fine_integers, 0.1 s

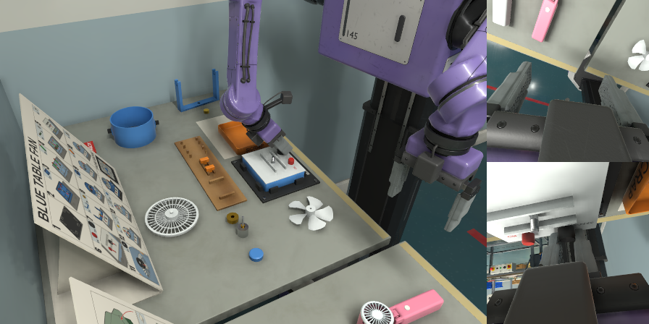R 322 -80 58, -60 13 -79, -22 -98 0, 20. L 410 334 207, 0 0 -100, 0 -100 0, 94. Base. Camera 947 517 668, -50 -61 -61, -77 63 0
32197,-8007,5839,-28928,3166,9871,2034,40999,33371,20710,-31399,-51,45,9400,0,0,0

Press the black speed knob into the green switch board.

32017,-7444,5628,-28873,3176,9937,0,41008,33427,20683,-31406,-51,43,9400,1,0,4
